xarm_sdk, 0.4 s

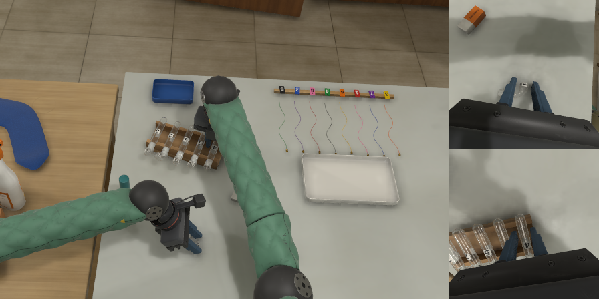R 1024 -426 42, 4 -2 -100, -39 -92 1, 27. L 747 -350 19, -7 -52 -85, -99 12 0, 31. Camera 85 -249 1254, 60 -13 -79, -12 -99 7
right.set_servo_cartesian([1024.0, -426.2, 42.5, 179.6, -2.7, -23.1])
right.set_gripper_position(205)
left.set_servo_cartesian([747.0, -350.0, 18.8, 179.8, -31.3, -97.0])
left.set_gripper_position(241)

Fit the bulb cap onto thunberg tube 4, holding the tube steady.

right.set_servo_cartesian([1023.8, -426.4, 41.0, 179.9, -3.1, -23.1])
right.set_gripper_position(0)
left.set_servo_cartesian([746.0, -350.1, 16.5, 179.9, -31.3, -97.6])
left.set_gripper_position(2)
